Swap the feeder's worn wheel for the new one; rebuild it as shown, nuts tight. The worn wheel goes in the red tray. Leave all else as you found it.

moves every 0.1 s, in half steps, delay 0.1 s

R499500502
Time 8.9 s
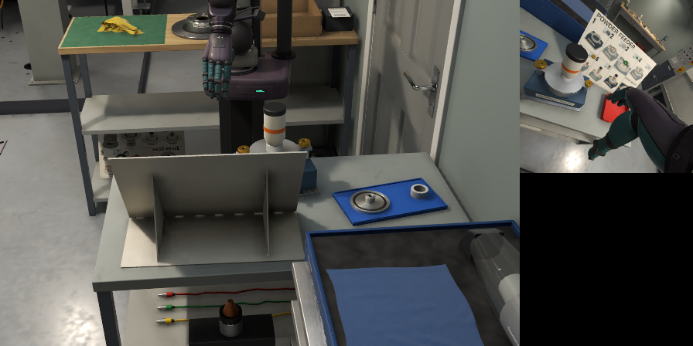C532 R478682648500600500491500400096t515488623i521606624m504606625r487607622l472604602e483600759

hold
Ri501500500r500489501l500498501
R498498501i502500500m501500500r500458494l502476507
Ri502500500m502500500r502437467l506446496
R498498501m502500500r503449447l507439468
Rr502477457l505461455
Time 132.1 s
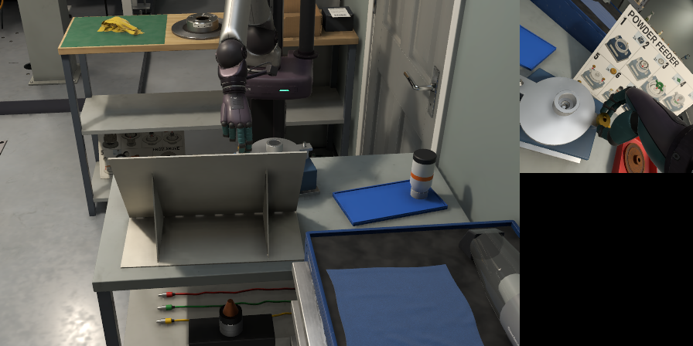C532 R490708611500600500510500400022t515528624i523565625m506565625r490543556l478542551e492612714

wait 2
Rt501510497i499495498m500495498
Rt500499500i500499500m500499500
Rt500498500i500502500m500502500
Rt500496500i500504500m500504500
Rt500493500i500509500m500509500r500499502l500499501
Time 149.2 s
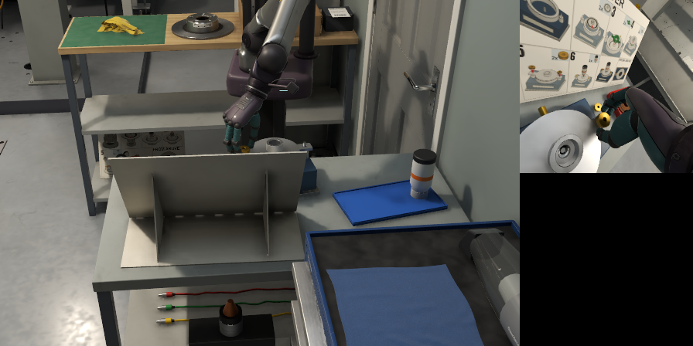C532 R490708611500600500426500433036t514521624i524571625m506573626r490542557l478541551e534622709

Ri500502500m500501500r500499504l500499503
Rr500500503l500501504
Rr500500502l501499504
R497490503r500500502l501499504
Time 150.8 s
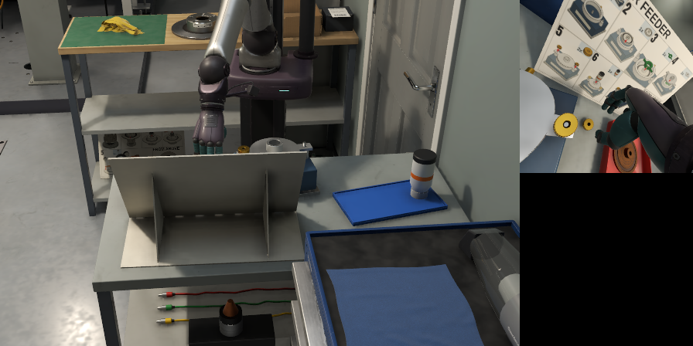C532 R473717600499600502498502400041t514519624i524575625m506575625r490540566l479539560e492621703

R502564501497456497500
R504540501499474498500
R504522501498486499500
R501512502
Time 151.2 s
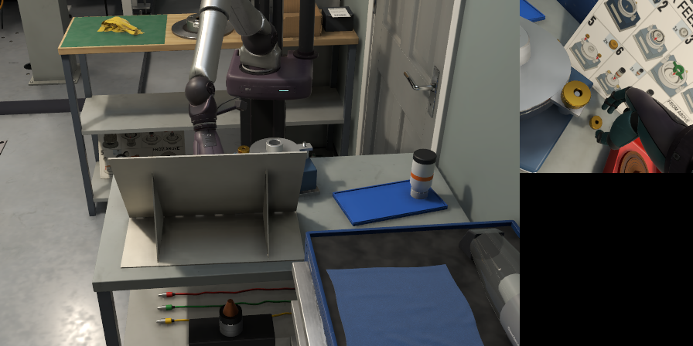C532 R473728599500600500524500403041t514519624i524575625m506575625r490540566l479539560e474629700

R501508504
hold
hold
hold
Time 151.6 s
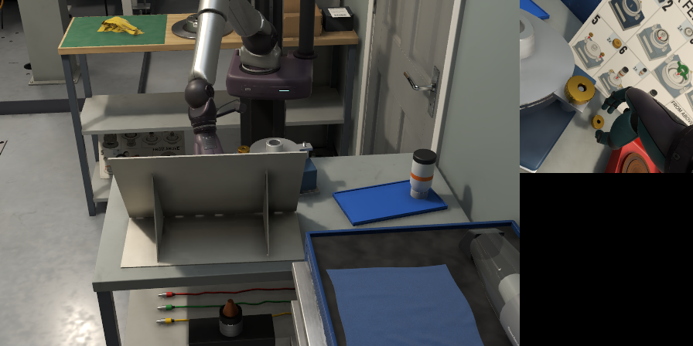C532 R473729600500600500526500403041t514519624i524575625m506575625r490540566l479539560e473630699

R502510501
R502522501
R501534502
R501534502
R501524502
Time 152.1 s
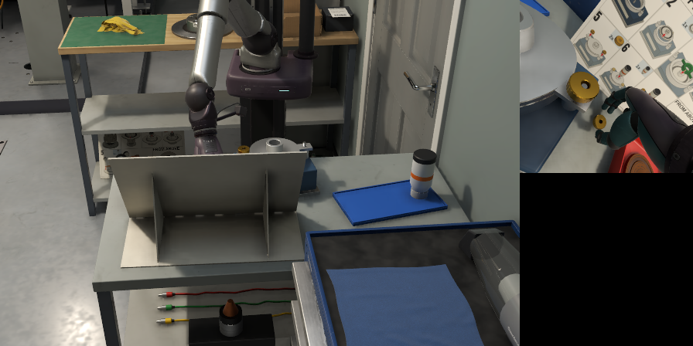C532 R473732599500600500526500403041t514519624i524575625m506575625r490540566l479539560e472631698

hold
R499502502
hold
hold
hold
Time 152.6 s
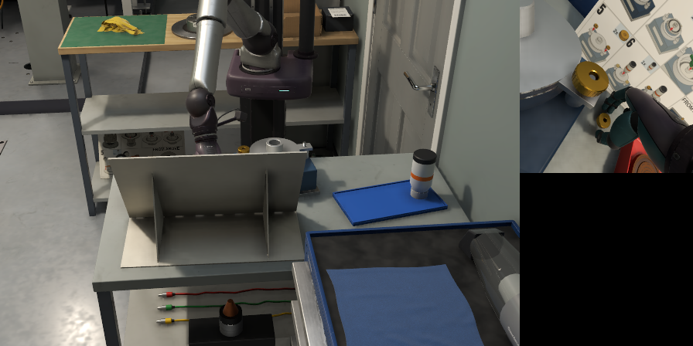C532 R473736600500600500525500403041t514519624i524575625m506575625r490540566l479539560e471633697

Rt501504500i500495500m500495500
hold
Rt500504500i500495500m500495500
Rt500503500i500495500m500495500
Rt500503500i500496500m500495500
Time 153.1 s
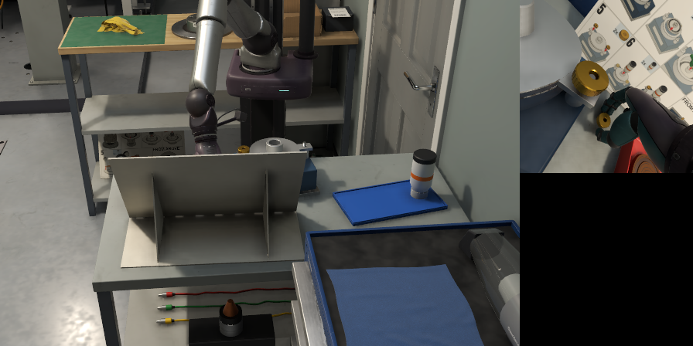C532 R473736600500600500525500403033t515522624i524570625m506570625r490540566l479539560e471633697

Rt500503500i500495500m500495500
Rt500503500i500495500m500495500
Rt500503500i500495500m500499500
Rt500499500i500497500
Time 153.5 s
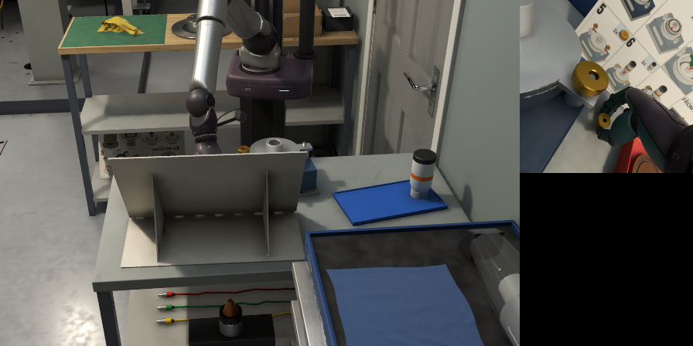C532 R473736600500600500525500403025t515525624i524565625m506565626r490540566l479539560e471633697

Rt500506499i499498499m500496498
Rt501512497i499496498m500493497r500500497l500500497
Rt501513497m500494498l501500497
Ri499495498m500494498r500500497
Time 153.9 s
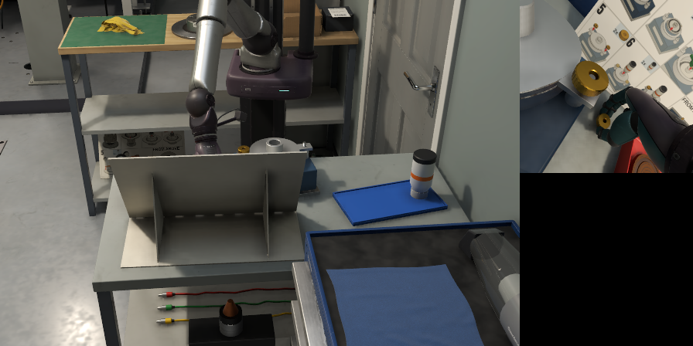C532 R473736600500600500525500403023t515525624i524563625m506564625r490540565l479539559e471633697

R501488502r500500497l501501497
R501474502i499494499
R501450498500496500500r500500497
R502428494500490500500r500501497l500500498
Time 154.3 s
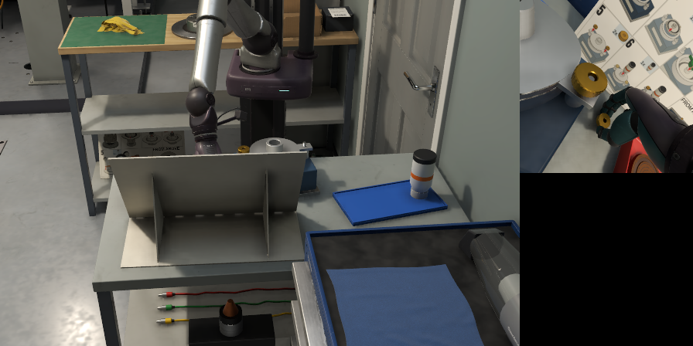C532 R473735600500600500525500403023t515526624i523563625m506564625r490540561l479540555e471632698

R509402488500478500500
R520388487500468500500r500501498l500500498
R538380489500458500500t501514497m500493498r500501498l500501498
R554384498501450498500t501515496i499493498
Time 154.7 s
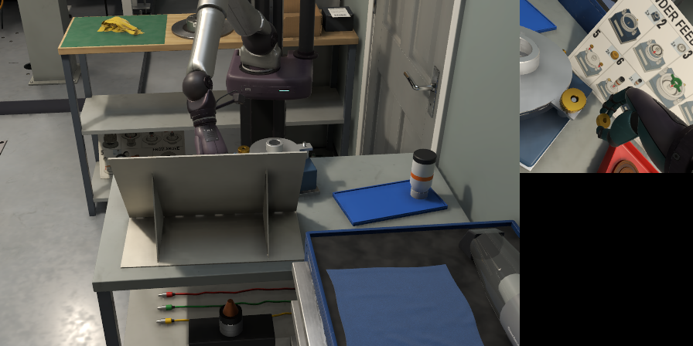C532 R475720598499600500535500407023t515526624i524563625m506564625r490541558l479540553e472629701

R574396511501446498500t501517496m500492497r499501499
R589412523501446498500i499492498r499501499l500501499
R602432537500446500500
R610448545500448500500i499492497r500502499
